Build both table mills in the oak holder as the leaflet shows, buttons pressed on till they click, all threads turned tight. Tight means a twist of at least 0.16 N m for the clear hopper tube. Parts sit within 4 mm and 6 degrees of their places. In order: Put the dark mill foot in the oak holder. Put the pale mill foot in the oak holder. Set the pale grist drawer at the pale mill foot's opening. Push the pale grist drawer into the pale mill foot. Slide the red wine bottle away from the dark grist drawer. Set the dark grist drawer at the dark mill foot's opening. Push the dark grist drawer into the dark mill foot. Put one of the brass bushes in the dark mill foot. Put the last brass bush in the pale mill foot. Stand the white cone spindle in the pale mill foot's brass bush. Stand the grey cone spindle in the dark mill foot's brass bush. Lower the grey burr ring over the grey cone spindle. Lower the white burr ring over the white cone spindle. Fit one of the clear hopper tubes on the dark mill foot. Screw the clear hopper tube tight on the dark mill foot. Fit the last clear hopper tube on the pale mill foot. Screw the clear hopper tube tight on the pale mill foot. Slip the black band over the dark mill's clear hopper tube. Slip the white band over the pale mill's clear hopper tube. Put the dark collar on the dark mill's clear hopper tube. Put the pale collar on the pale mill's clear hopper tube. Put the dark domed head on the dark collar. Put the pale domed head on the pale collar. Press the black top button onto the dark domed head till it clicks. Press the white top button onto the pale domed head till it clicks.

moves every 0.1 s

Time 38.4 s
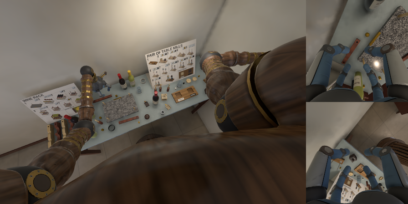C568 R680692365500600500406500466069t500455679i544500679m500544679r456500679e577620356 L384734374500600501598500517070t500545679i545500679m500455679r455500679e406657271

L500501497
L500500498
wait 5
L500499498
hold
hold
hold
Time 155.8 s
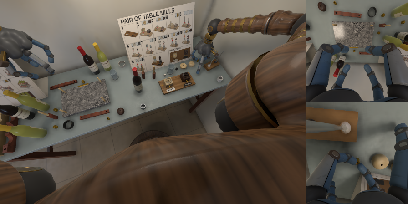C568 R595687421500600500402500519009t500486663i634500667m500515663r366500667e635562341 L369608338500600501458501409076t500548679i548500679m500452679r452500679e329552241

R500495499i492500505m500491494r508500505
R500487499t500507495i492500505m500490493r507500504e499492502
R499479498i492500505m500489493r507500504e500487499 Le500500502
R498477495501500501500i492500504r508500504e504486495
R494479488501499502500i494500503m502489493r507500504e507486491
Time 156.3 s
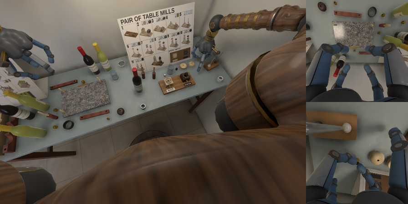C568 R594680420500600501402500519008t500487663i622500674m499514663r377500673e636557339 L369609337500600501458501409076t500548679i548500679m500452679r452500679e329552241

R489480479501499503500i495500502r506500503e510485487 L500499499
R483483469502499503500e512486484
R478483463502499503500i497500501m502490492r503500501e513483481
R475484459502499503500e511482482
R473485458502500503500e509484484
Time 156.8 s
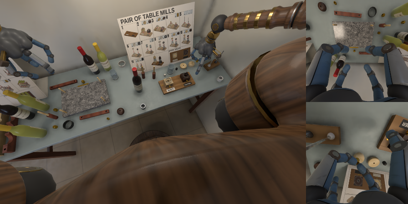C568 R584670404495600505402494517008t500487663i616500676m499514663r384500676e643546329 L369608338500600501458501409076t500548679i548500679m500452679r452500679e328551242

R472488458502500504500e508487485
R470491459502500504500
R470494459502500503500
R470495460502501503500
R474495466502501504500
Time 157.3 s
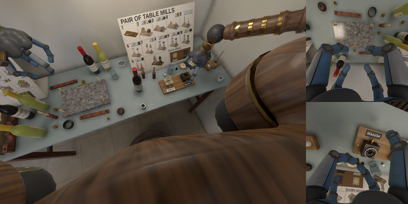C568 R568665383490599510402488517008t500487663i616500677m499514663r384500676e647541322 L369608338500600501458501409076t500548679i548500679m500452679r452500679e329551242

R479495474502500504500e502501496
R487501483
R494509491500500501500
R498515497
R500516499500500501500
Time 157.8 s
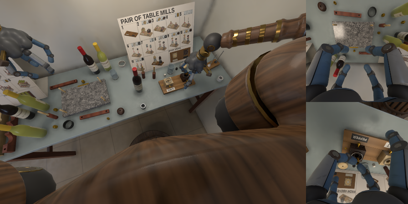C567 R561668375487598512403484518008t500487663i616500677m499514663r384500676e648545321 L369608338500600501458501409076t500548679i548500679m500452679r452500679e329551242

R501512499m503490492r500500501
hold
hold
hold
hold
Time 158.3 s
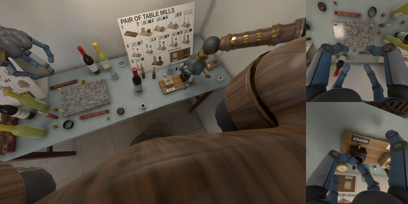C567 R562671375486598513403484518008t500487663i616500677m499514663r384500677e649548321 L369608338500600501458501409076t500548679i548500679m500452679r452500679e329551242

hold
hold
hold
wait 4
R499501499502500501500t499507495m504489492
R499502499504500503500
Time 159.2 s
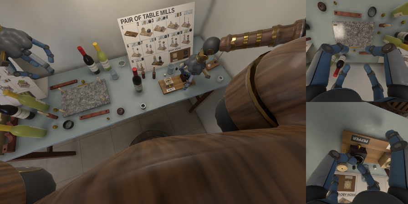C568 R561672375485598514403482517008t500487663i616500677m500514663r384500677e649548320 L369608338500600501458501409076t500548679i548500679m500452679r452500679e329551242

R500502499
R500501499
R501501498
hold
R501499498
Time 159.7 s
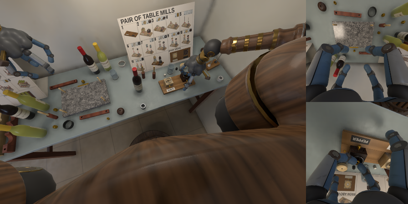C568 R561673375483597516403481517008t500487663i616500677m501514663r384500677e651550318 L369608338500600501458501409076t500548679i548500679m500452679r452500679e329551242

R501499498
R501500498499500499500
R500501499498500498500
R499501501497500496500
R497500501495500494500
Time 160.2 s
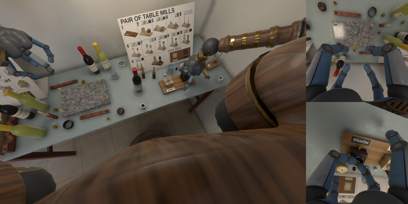C567 R562673375488598512403486518008t500487663i616500677m501514663r384500677e649550321 L369608338500600501458501409076t500548679i548500679m500452679r452500679e328551242

R497500501494500493500
R497499501494500493500
R498499500496500496500
hold
hold
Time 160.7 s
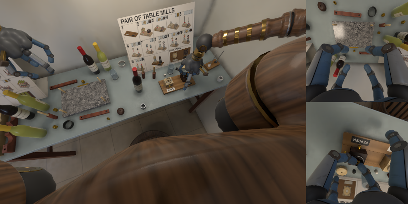C568 R561673375495600505402494518008t500487663i616500677m502514663r384500677e643547330 L369608338500600501458501409076t500548679i548500679m500452679r452500679e329551242

hold
hold
hold
Rm500490492
hold
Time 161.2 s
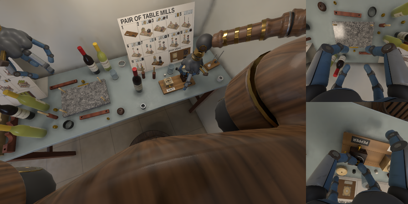C568 R561673375495600505402494518008t500487663i616500677m501514663r384500677e643547330 L369608338500600501458501409076t500548679i548500679m500452679r452500679e329551242

hold
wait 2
R501500500
hold
R500500499
hold
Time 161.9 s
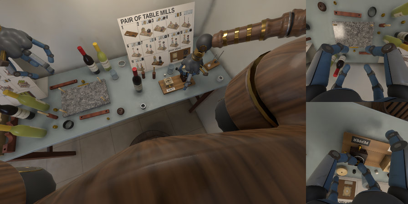C568 R561674375495600505402494518008t500487663i616500677m501514663r384500677e643547330 L369608338500600501458501409076t500548679i548500679m500452679r452500679e329551242

hold
Rt500505496m500492494
Rt500502499m500497498
Rt500499500m500501500
Rt500498500m500502500
Rt500497500m500503500
Rt500494500i510500495m500505500r490500495
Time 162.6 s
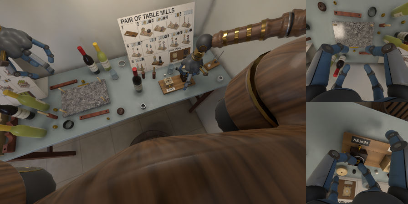C568 R561674375495600505402494518010t500485663i616500677m501515663r384500677e643547330 L369608338500600501458501409076t500548679i548500679m500452679r452500679e329551242

Rt500492500i517500491m499507500r483500491
Ri517500490r483500490
Ri516500490m499504500r485500490
Ri513500491r489500492
Ri510500492r489500491
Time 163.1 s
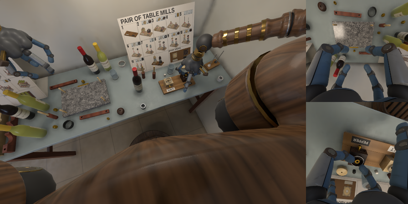C568 R561674375495600505402494518026t500477663i639500663m500522663r362500665e643547330 L369608338500600501458501409076t500548679i548500679m500452679r452500679e329551242

Ri506500495r492500493
Ri504500496
Rr495500496
hold
hold
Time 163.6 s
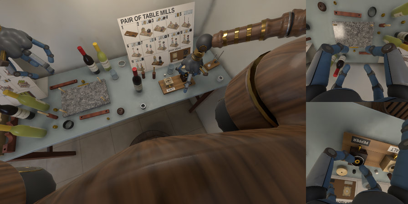C568 R561674375495600505402494518026t500477663i645500658m500523663r355500659e643547330 L369608338500600501458501409076t500548679i548500679m500452679r452500679e329551242

R500492499r499500499e495492504
R498485497e496487502
R490486491500502499500
R480491484500505499500
R469493476500505499500
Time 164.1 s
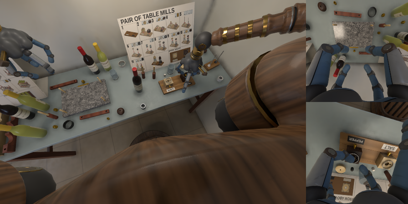C567 R557669372496600505403495522026t500477663i646500657m500523663r354500658e641544332 L369608338500600501458501409076t500548679i548500679m500452679r452500679e329552242

R460494470499504500500e483508523
R456495467499504500500e478511528
R456496466500504500500e474515530
R456497466500503500500
R456498466499503500500
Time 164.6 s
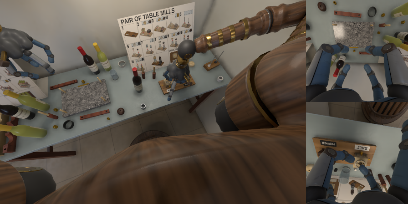C568 R536667356497600505404496529026t500477663i646500657m500523663r354500658e629551346 L369609338500600501458501409076t500548679i548500679m500452679r452500679e329552242

R456499467499503500500
R456499467500502500500e454522535
R456500466500502500500e449523534
R457502465499502500500e447525531
R457503466499502500500
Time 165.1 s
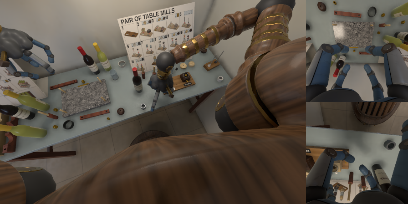C568 R509667336498600505406497535026t500477663i646500657m500523663r354500658e605564364 L369608338500600501458501409076t500548679i548500679m500452679r452500679e329551242

R457503466499502500500
R458503465499502500500
R458504465e436526515
R457505466500501500500e434524511
R457505467499501500500e435523505
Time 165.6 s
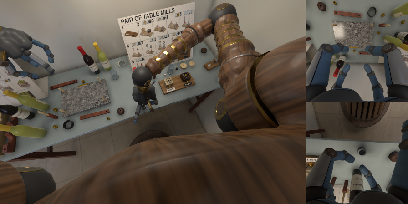C568 R485669318499600504408498538026t500477663i646500657m500523663r354500658e569579374 L369608338500600501458501409076t500548679i548500679m500452679r452500679e329551242

R457505468e438520501
R456505470e439518497
R454505474e442516493
R451505478499499501500e445513490
R450506482499497500500e449510489
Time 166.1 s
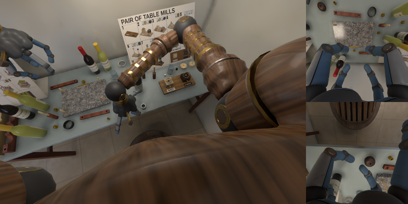C568 R460672303500600503408499538026t500477663i646500657m500523663r354500658e534589372 L370609338500600501458501409076t500548679i548500679m500452679r452500679e329551242

R449506485499496500500e452508487 L502499499
R448506488499496501500e455505485
R450506490499495501500e459505484
R455507493499494501500e465503485
R463508495499494501500e472502487
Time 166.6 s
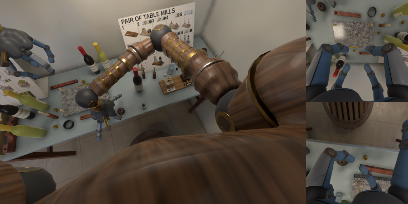C567 R434676297502600501405501531026t500477663i646500657m500523663r354500658e509592363 L370609338500600501458501409076t500548679i548500679m500452679r452500679e330551242

R477510498499496502500
R491512500499498502500
R499508501500499501500
hold
hold
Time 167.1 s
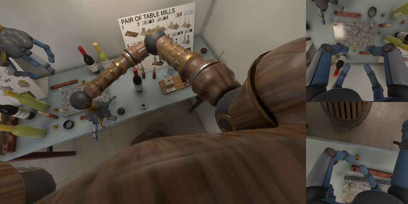C568 R425681296501600500403501526026t500477663i646500657m500523663r354500658e505594360 L370609338500600501458501409076t500548679i548500679m500452679r452500679e330551242

hold
hold
hold
hold
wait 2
R502499500
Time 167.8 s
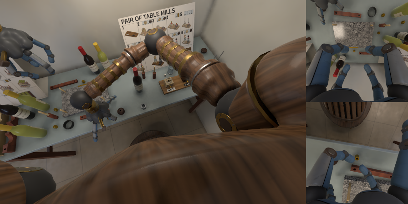C567 R425681296501600500403501526026t500477663i646500657m500523663r354500658e505594360 L370609338500600501458501409076t500548679i548500679m500452679r452500679e330551242

hold
hold
hold
R501506499500499501500
R501513500
R502514500
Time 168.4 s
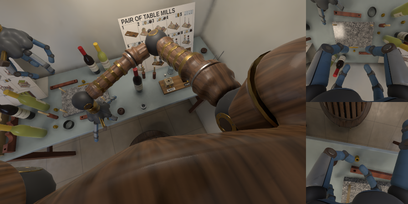C567 R425684296500600500403500525026t500477663i646500657m500523663r354500658e506595360 L370609338500600501458501409076t500548679i548500679m500452679r452500679e330551242

R502511500
R501506499
hold
hold
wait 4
Rt500506500m500495500
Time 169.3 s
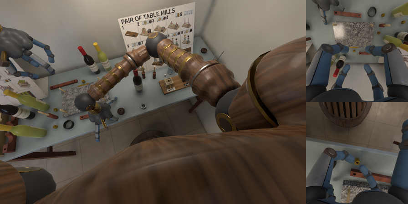C567 R425687296500600500403500525026t500477663i646500657m500523663r354500658e506597360 L370609338500600501458501409076t500548679i548500679m500452679r452500679e330551242

hold
Rt500506500m500495500
Rt500506500m500494500
Rt500506500m500495500
Rt500506499m500494499
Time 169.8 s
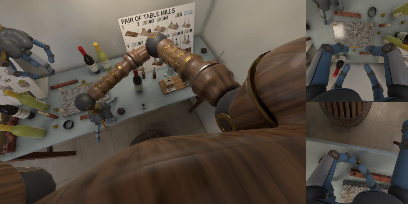C567 R425687296500600500403500525010t500486664i646500657m500516664r354500658e506597360 L370609338500600501458501409076t500548679i548500679m500452679r452500679e330551242

Rt500501498m500497498
Rt500503497i497500503m500494495r503500503
Ri496500504r506500505
Rt500504498i494500505m500494496r506500505
Rt500505497i492500506m500493495r506500505
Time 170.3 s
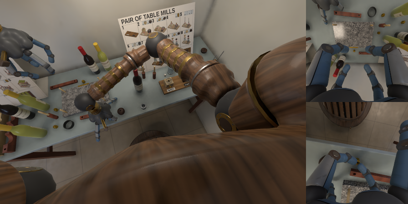C567 R425687296500600500403500525009t500487663i643500660m500515663r358500661e506597360 L370609338500600501458501409076t500548679i548500679m500452679r452500679e330551242

Ri492500506m499492495r508500506
Ri492500506m499491494r508500506
R502495500t500506496i492500505r507500505
R503485500501501500500i492500505m499490493r507500505e499490503
R507473501502503500500t500507495i492500505m499490493r507500504e500483506
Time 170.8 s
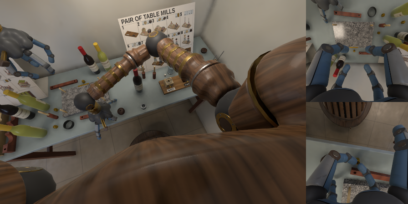C568 R426684296500600500403500526008t500487663i630500669m501514663r369500669e506595360 L370609338500600501458501409076t500548679i548500679m500452679r452500679e330551242

R514463502503504500500i492500505r506500504e504480509
R522459504504505500500i491500505r504500503e511477513
R529458507503505500500i492500504r505500503
R534459509503505500500i494500503r501500501
R537462511503505500500i496500502r498500498
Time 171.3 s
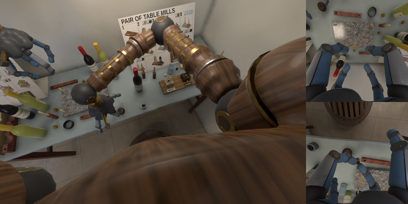C567 R438662300499600506406497534008t500487663i618500676m501515663r377500674e514584367 L370608338500600501458501409076t500548679i548500679m500452679r452500679e330551242

R539465513503504499500r498500499e529477515
R540467515503504499500r497500498e530476513
R542469517503504499500e535478512
R542471519503504499500e542480513
R542475523502503499500e547482510
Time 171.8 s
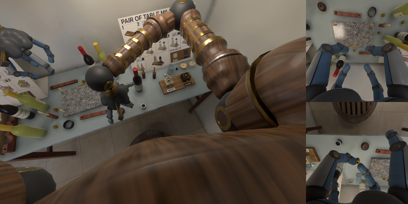C568 R459645309499599512409494541008t500487663i616500677m501515663r374500673e533572375 L370608338500600501458501409076t500548679i548500679m500452679r452500679e330551242

R542479527502503499500e553484508
R542483531e559484505
R540487533501502499500e564487502
R539491535502502499500e565491498
R539494536502502500500e565491492
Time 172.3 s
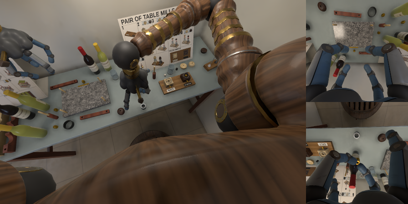C568 R481637326499599514411493544008t500487663i616500677m501515663r373500673e566565376 L370609338500600501458501409076t500548679i548500679m500452679r452500679e329552242

R539498537502502500500
R539501537501502500500
R539505535501503499500
R540511533502504499500e554501478
R539517531502505500500e551504475
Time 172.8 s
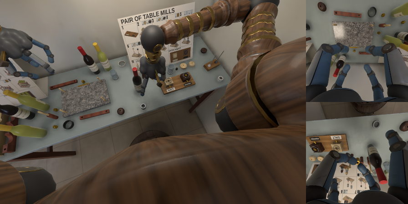C568 R502639346500599516413492549008t500487663i616500677m501515663r373500673e601563366 L369608338500600501458501409076t500548679i548500679m500452679r452500679e329552241

R539522528501505500500e546507474 Le501500505
R539527524501506499500
R538530521502506499500
R534532517502507500500
R531536513502507500500
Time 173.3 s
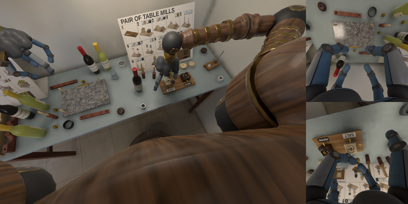C568 R522654360502598518419492558008t500487663i616500677m501515663r373500673e623570351 L369608338500600501458501409076t500548679i548500679m500452679r452500679e329551242

R523534509501506500500e514515485
R513530505501504500500
R505525502501502500500
R501521499m498490493
R500513499
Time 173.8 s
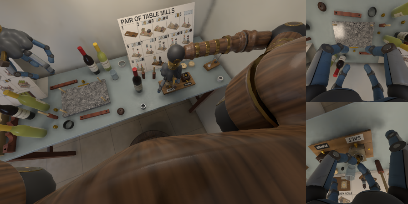C568 R529670363504598518423491563008t500487663i616500677m501515663r373500673e628579346 L369609338500600501458501409076t500548679i548500679m500452679r452500679e329552242

R501505499
hold
hold
R500499499
hold
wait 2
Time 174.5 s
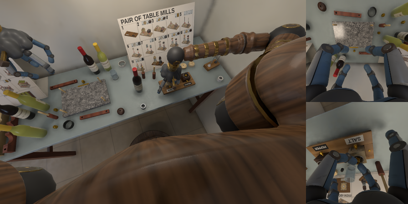C568 R529672363504598519423491563008t500487663i616500677m501515663r373500673e628580346 L369609338500600501458501409076t500548679i548500679m500452679r452500679e329551242

hold
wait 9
R500500500501501498500
R500501500502501497500
R500502500
R500502499
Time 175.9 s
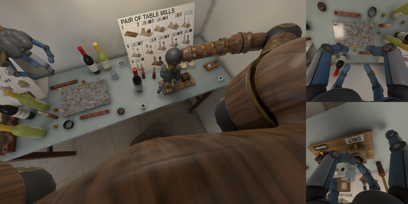C568 R529673363506598520423492563008t500487663i616500677m501515663r373500673e626580348 L369609338500600501458501409076t500548679i548500679m500452679r452500679e329551242

R500501498500500499500
R501500497
hold
R500500498
R500500499499500501500
